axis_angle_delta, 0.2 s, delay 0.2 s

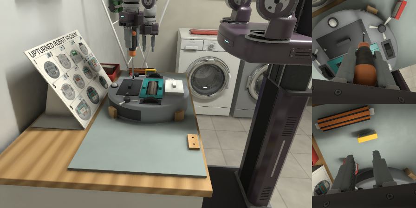R 460 -214 170, 0 0 -100, -100 1 0, 32. L 513 4 238, 0 0 -100, -57 -82 0, 30. Base. Camera 386 914 436, 2 -89 -46, -100 -4 3

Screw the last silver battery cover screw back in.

right position: 0.0 0.0 0.0; rotation: 0.21 0.10 0.97 0.1
left position: -0.1 0.0 -0.4; rotation: 0.00 0.00 -1.00 43.5; gripper: 2.1
base: 0.0 0.0 0.0
